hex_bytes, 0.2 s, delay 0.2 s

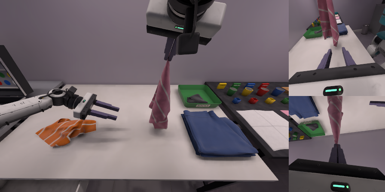R 83 106 338, 8 70 71, -96 -15 25, 2. L -148 387 321, 91 42 -1, -1 0 -100, 45. Base. Head 0 40. Camera 1376, 0 64 77, 100 0 0

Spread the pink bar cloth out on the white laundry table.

81380482680880173CF5B800800800800800800A6C800800800800800
